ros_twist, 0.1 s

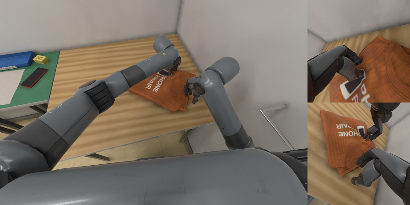R 409 -219 82, -25 -3 -97, 96 12 -25, 45, tips 17 16 124, 26 77 125, 6 78 125, -15 78 121. L 630 -169 31, -11 5 -99, -73 67 12, 14, tips 17 -31 124, 25 -62 124, 6 -61 124, -13 -56 121. Base. Camera 117 -7 564, 50 -5 -86, -10 -99 0

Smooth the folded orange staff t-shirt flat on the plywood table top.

right_twist: {linear: {x: 0.000, y: 0.000, z: 0.000}, angular: {x: 0.00, y: 0.00, z: 0.00}}
right_gripper: {position: 0.045}
right_thumb: {thumb_x: 0.000, thumb_y: 0.000, thumb_z: 0.000}
right_index: {index_x: 0.000, index_y: 0.000, index_z: 0.000}
right_middle: {middle_x: 0.000, middle_y: 0.000, middle_z: 0.000}
right_ring: {ring_x: 0.000, ring_y: 0.000, ring_z: 0.000}
left_twist: {linear: {x: 0.033, y: 0.022, z: 0.005}, angular: {x: -0.03, y: -0.06, z: 0.12}}
left_gripper: {position: 0.013}
left_thumb: {thumb_x: 0.000, thumb_y: 0.000, thumb_z: 0.000}
left_index: {index_x: 0.000, index_y: 0.000, index_z: 0.000}
left_middle: {middle_x: 0.000, middle_y: 0.000, middle_z: 0.000}
left_ring: {ring_x: 0.000, ring_y: 0.000, ring_z: 0.000}
cmd_vel: {linear: {x: 0.000, y: 0.000}, angular: {z: 0.00}}
